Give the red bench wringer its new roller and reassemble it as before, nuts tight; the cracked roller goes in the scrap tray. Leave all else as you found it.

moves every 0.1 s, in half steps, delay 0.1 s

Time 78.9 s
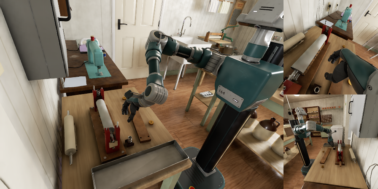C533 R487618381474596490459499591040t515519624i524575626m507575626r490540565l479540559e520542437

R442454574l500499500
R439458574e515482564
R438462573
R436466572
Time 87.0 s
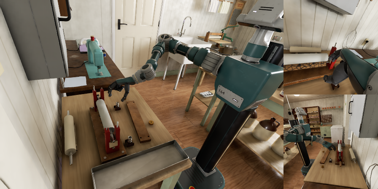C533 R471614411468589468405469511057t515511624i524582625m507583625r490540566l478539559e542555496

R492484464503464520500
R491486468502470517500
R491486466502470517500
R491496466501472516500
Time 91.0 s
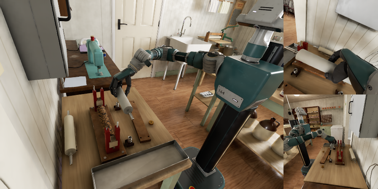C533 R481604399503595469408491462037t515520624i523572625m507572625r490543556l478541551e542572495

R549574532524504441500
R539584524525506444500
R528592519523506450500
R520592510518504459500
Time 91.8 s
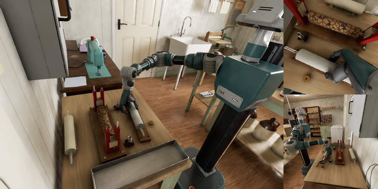C533 R497638409562578491423559475037t515520624i524572625m506573625r490543556l478541551e536580486

hold
R500498500
hold
hold
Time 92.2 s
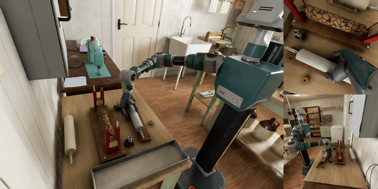C533 R497641409563577491424560475037t515521624i524573626m506573625r490543556l478541551e536582485

R501496498
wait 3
Rt504533489i498482495m500483494
R503502500t502516497i499492499m500492498
Rt500499500i500501500m499500500
Rm500501500
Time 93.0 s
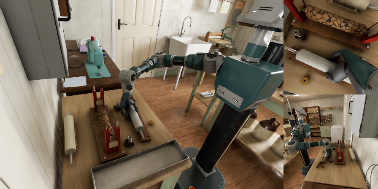C533 R497641409563577491424560475038t515520624i523573626m506573626r490543556l478541551e536582485

Rt500498500i500501500m500501500
Rt500498500i500501500m500501500
Rt500497500i500503500m500503500
R503498500t500493500i500508499m500508499r500498504l500499504
R500496500t500495500i500506499m500506499r500499504l500499503
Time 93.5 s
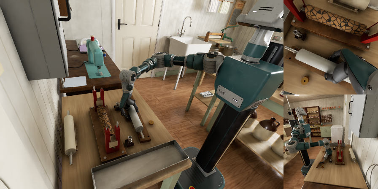C533 R497641409563577492424560475043t515518624i524576626m506576626r490543556l478541551e536582485

Ri500502500m501502500r500498507l501498505
Rt501500500l501500503
Ri500498500m500498500r500500503l500500503
Rt500501500r500500502l500500503
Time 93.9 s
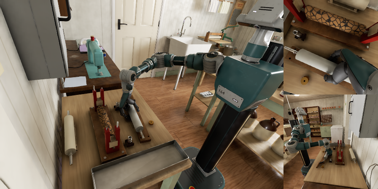C533 R496641409563577491424560475054t515512624i524581626m506581626r490540563l478540556e536582485

Rr500500502l500500502
R500494500
R489480502r500500501l501500501
R475466504
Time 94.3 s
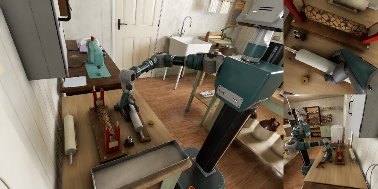C533 R496640409563577492424560475052t515513624i524580625m506580625r490540565l478540559e536582485

R473462502502502501500
R478464496504504505500t500503500i500497500m500497500
R486460475508512513500t500505500i500495500m500495500
R490454453513522522500t500505500
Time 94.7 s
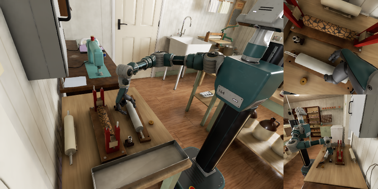C533 R491633409562578491422559477050t515514624i524579625m506579625r490540566l479540559e534580483

R498452436517534530500t501510499i500496500m500496499
R503456430517542538500t500501500i500499500m500499500
R507462430516546539500t500499500
R509466434511550538500
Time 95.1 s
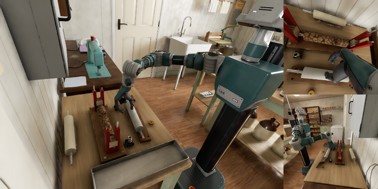C533 R488624397540591489409541503037t515522624i524574625m506574625r490540566l479540559e529577476

R509470434506554539500
R511472436501556538500
R511476436496556535500e474484415
R510478433492556534500e474460411
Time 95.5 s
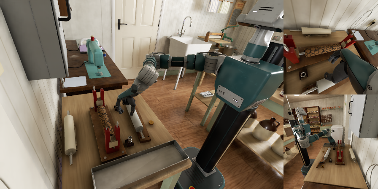C533 R488617382506599486410512542041t515519624i524575625m506575625r490540566l479540559e522577460

R510478430486558535500e480456400
R511482426482558534500e488456393
R509488422479554532500e496456392
R503492422477548528500e505462394
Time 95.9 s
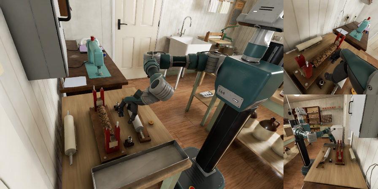C533 R488613367472594481435496576041t515519624i524575625m506575625r490540566l479540559e518568438

R498502439481534518500e509478422
R496510462487520510500e507484450
R496508485e504486475
R501502496499502502500e502488491
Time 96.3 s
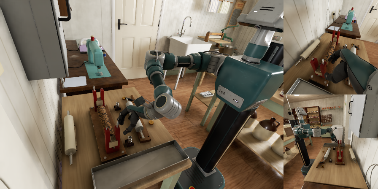C533 R487612353452585479458498591041t515519624i524575625m506575625r490540566l479540559e519562420

hold
hold
R503500500
hold
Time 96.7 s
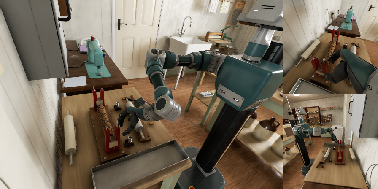C533 R486613353451585479459498591041t515519624i524575625m506575625r490540566l479540559e519560419

hold
R486514492
R469532484
R466546482e505500474
R470548483
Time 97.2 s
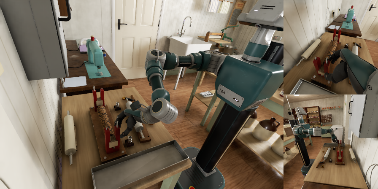C533 R483616351451585479459498591041t515519624i524575625m506575625r490540566l479540559e520562417

R480536487
R488526493t500502500i500498500m500497500
R495512496t500505500i500495500m500495500
Rm500495500
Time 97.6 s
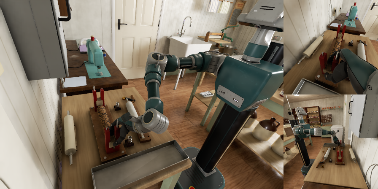C533 R477624349451585479458498591041t515519624i524575625m506575625r490540566l479540559e521563413

Rt500504500i500495500m500495500
Rt500501500i500501500m501500500
Rt500509498i499496499m500495498r500500499l500500499
Rt501520494i499490497m500490496r500500497l500500497
R503498500t502527491i499486496m499486494
